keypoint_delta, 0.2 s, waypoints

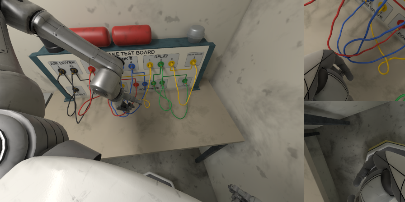R 321 596 21, -64 24 73, 25 96 -9, 9, tips 17 33 122, 18 69 124, 7 47 80, -11 44 71. L -75 479 351, 75 65 12, 66 -72 -21, 31, tips 14 -18 123, 17 -83 124, 7 -47 80, -11 -43 72. Base. Head 22 52. Camera 697, 0 78 62, 100 0 0

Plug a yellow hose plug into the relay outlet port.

R499500500502504500500495501t500500500i500500500m500500499r500500500 L436539492523441494551450483t500500500i500500501m500500500r500500499 B500500500 E496499
